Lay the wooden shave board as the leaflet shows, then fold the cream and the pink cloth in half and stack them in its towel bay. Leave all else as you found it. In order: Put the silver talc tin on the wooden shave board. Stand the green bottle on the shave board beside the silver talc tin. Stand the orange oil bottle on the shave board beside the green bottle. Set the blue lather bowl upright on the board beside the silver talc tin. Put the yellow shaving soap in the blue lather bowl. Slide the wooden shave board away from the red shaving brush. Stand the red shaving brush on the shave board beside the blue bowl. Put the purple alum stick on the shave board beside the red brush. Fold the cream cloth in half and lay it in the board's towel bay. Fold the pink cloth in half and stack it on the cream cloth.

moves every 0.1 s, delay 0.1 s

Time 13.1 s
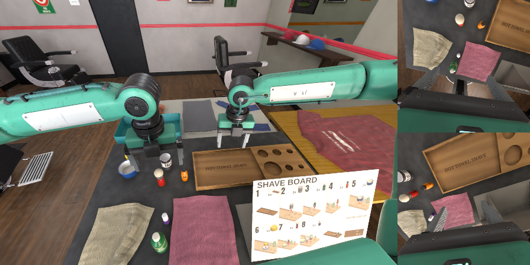C541 R524605352500600499600500493079e612527325 L472588319499600500598501518110e381547305 E489541

R457521517501507500500e454505527
R457521518501506500500e454509525
R458521518501506500500e454512522
R458522518501506501500e454514519
R458522518501506501500e453517517
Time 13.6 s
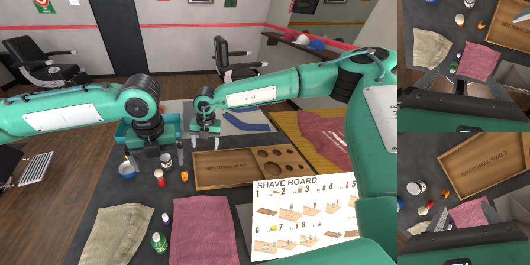C541 R501617362500600500598500481079e587532338 L472588319499600500598501518110e381547305 E489541

R458522517501507500500e454517514
R458523517501507500500e452520512
R459523518501506501500e454521509
R459523518500506501500
R460524518500506500500
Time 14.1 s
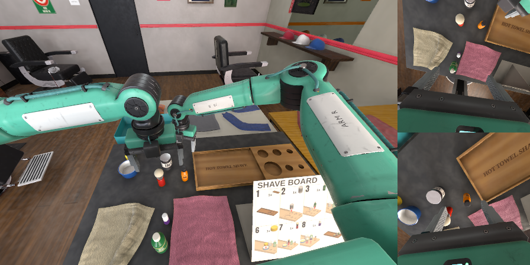C541 R477631372500600499595500469079e561542344 L472588319499600501598500518110e382547305 E489541

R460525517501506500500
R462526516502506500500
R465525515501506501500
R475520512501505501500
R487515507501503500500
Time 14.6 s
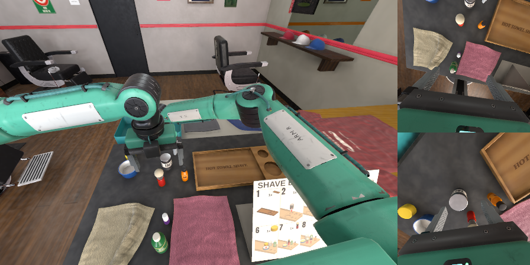C541 R458645380500600499591499459079e538556342 L472588318500600501598500518110e382547305 E489541

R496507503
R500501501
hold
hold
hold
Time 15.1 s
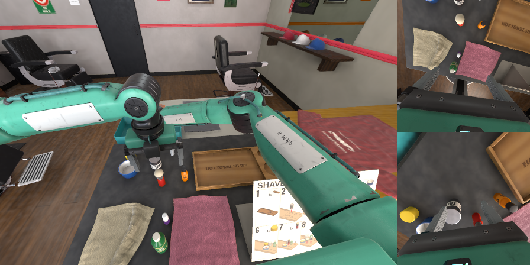C541 R456647381500600500591499458079e536559342 L472588318500600501598500518110e382547305 E489541

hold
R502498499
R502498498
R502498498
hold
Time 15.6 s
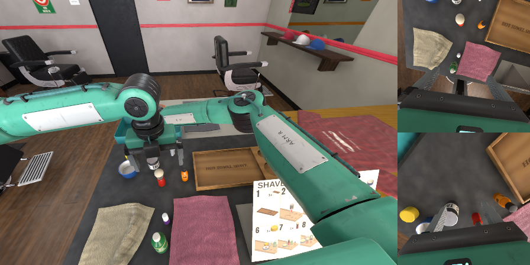C541 R457647380500600500591500458079e536558342 L472588318500600501598500518110e382547305 E489541

hold
hold
R498494498
R493489497
R482488493
R472491490
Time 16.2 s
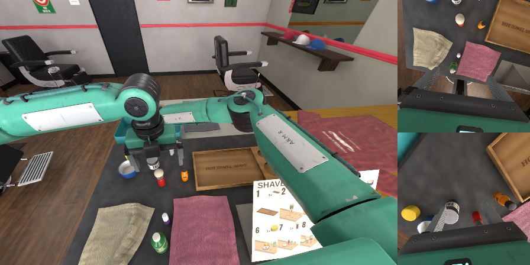C541 R454644380500600500591500458079e533557341 L472588318499600500598500518110e381547305 E489541

R468499488500501500500
R469506489501501501500
R479510492
R491510496
R498506499500500500500
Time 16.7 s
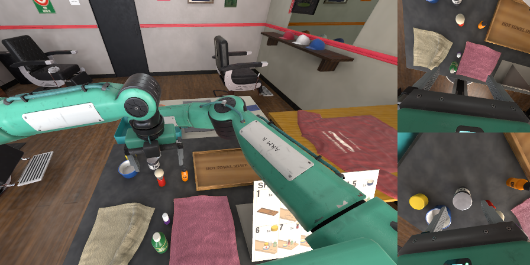C541 R440646375500600500590500457079e521562337 L472588319500600501598500518110e382547305 E489541

hold
R501499498
hold
R501500499
R501506498
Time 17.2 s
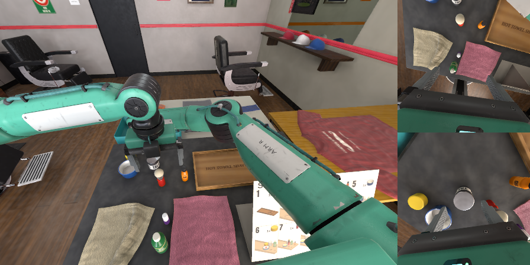C541 R439647375500600500590500457079e520562336 L472588318500600501598500518110e382547305 E489541

R500514497
R500521497
R501524498
R501521499
R501514499
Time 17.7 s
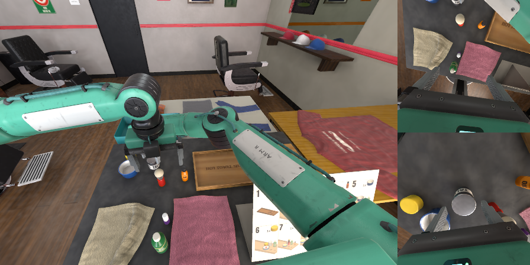C541 R439658374500600500590500457079e517570334 L472588318500600501598500518110e382547305 E489541

R501506499
R501501499
hold
R502499499500500500460
R502499499500500500460
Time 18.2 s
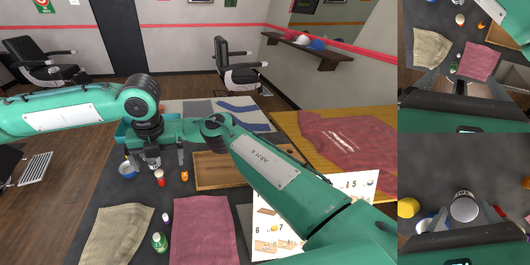C541 R438661374500600500590500457079e517571334 L472588318500600501598500518110e382547305 E489541

R502499499500500500460
R501499499500500500460
R501497499500500500490
R501490499500500500490
R505482499500500500490
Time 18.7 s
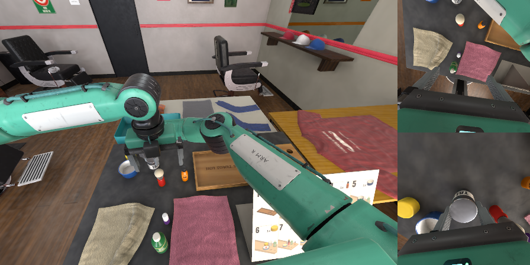C541 R438659374500600500590500457055e517570334 L472588318500600500598500518110e382547305 E489541

R520478501e521478511
R536479504500501501500e537474517
R548483506e547479518
R552488506
R552491507500501499500
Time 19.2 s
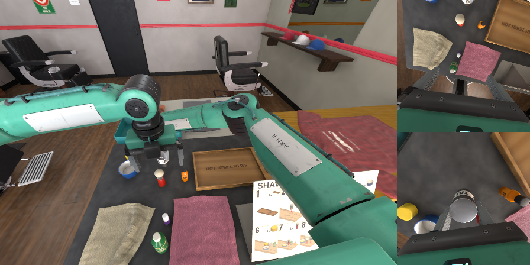C541 R457651377499600500590501456055e538559342 L472589318500600501598500518110e381547305 E489541

R552493506
R552493506500501500500
R553494506
R552494507499501500500
R552494507
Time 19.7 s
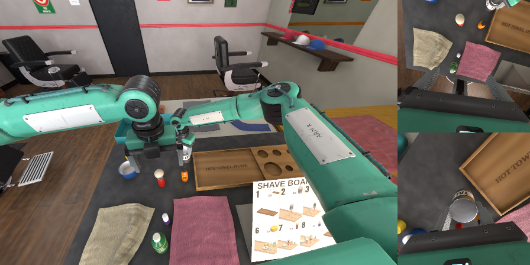C541 R486648381500600500589501455055e564553345 L472589318500600501598500518110e381547305 E489541

R551495506e540493496
R551495506500501500500e539492494
R551495507
R551496507
R551497506500501500500
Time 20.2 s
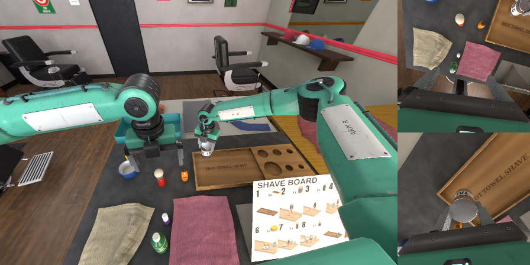C541 R514645386499600500589501454055e587549341 L472588318500600501598500518110e381547305 E489541

R551497506
R551497506e532499488
R551497507500501499500e528498488
R550497507e528501487
R549497506500501500500e528504486
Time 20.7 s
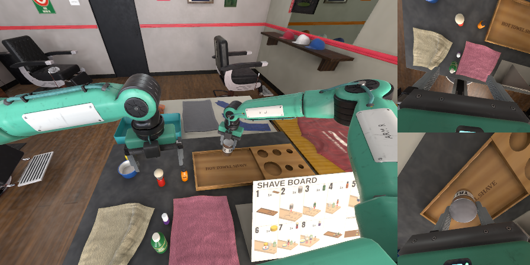C541 R543644390500600501588500452055e607548333 L472588318499600500598500518110e381547305 E489541

R550498506e525502486
R551499507
R551499507500501500500
R549499507
R550500507
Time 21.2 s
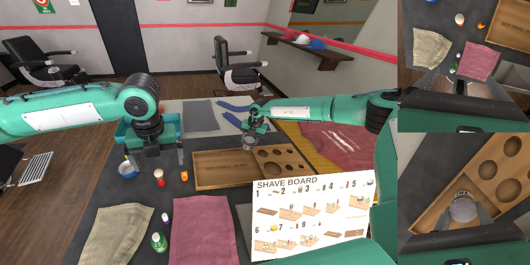C541 R572644395499600500587501451055e621549323 L472588319499600500598500518110e381547305 E489541

R549502507500501500500
R545505506e510505492
R538507505
R522510503
R508512500
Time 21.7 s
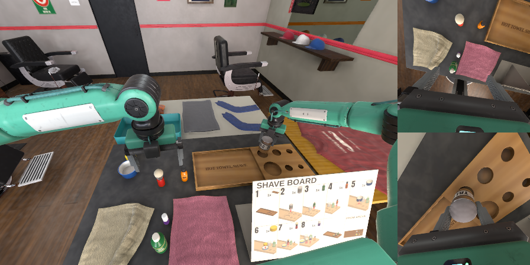C541 R594649398499600500587501450055e627553319 L472588319499600501598501518110e381547305 E489541

R500507499
R499501499
hold
hold
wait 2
R498498498
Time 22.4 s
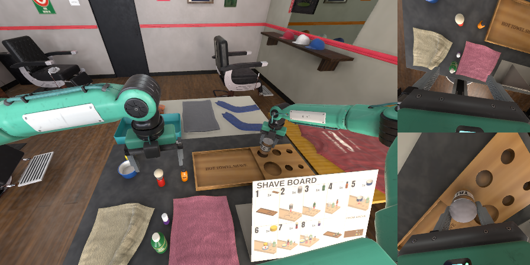C541 R594651398499600500587501450055e627554319 L472588319499600500598501518110e381547305 E489541

R497498498
hold
R498498499
hold
hold
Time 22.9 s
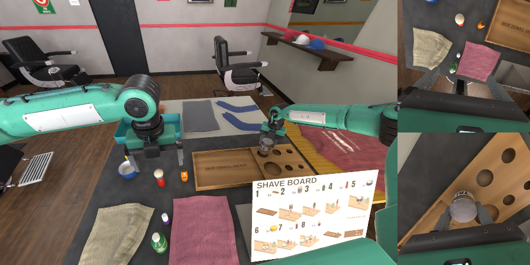C541 R594651398499600500587501450055e627554319 L472588319499600500598501518110e381547305 E489541

R499499498
R498500496
R497501495
R497501495
R498501495
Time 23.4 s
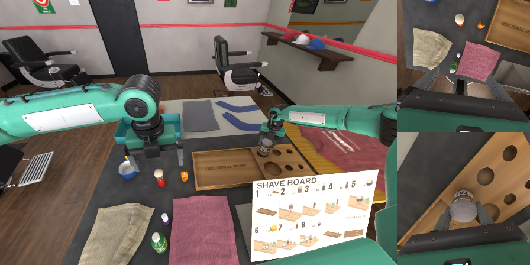C541 R593652397500600500587501450055e627555319 L472588319499600500598501518110e381547305 E489541

R498502496
R498503497
R498504498
R499504499
R499503499
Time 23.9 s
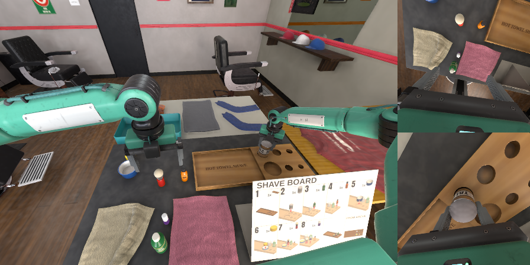C541 R592655396500600500587500450055e627556319 L472588319499600500598501518110e381547305 E489541

R499503499
R500504499
R500504499
R499504499
R499503499
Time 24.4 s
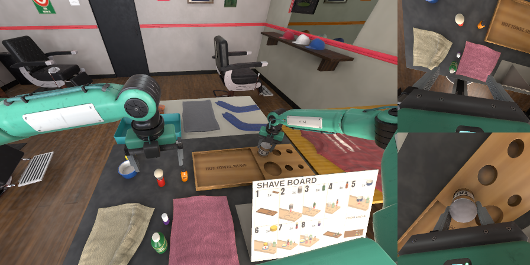C541 R592658396499600500587501450055e626557320 L472588319499600500598501518110e381547305 E489541

R499503499
R499498499
hold
hold
hold
